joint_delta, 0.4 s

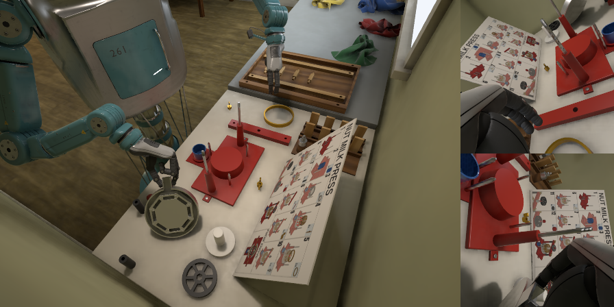R joints 19 32 -37 124 14 -70 -16, 453 -153 917, 44 -30 -85, 56 83 0, 10, tips 17 28 124, 16 62 125, 7 45 63. L joints -18 79 3 117 84 -42 -21, 378 362 931, 0 0 -100, -76 65 0, 61, tips 15 -9 125, 21 -84 125, 4 -84 125. Torso joints 362. Base. Camera 862 -243 1482, -49 39 -78, 68 73 -6

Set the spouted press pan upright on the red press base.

R476490487503476506511490t502518495i503483494m500500500 L501500499500500500500501t500500500i500500500m500500500 B500500500
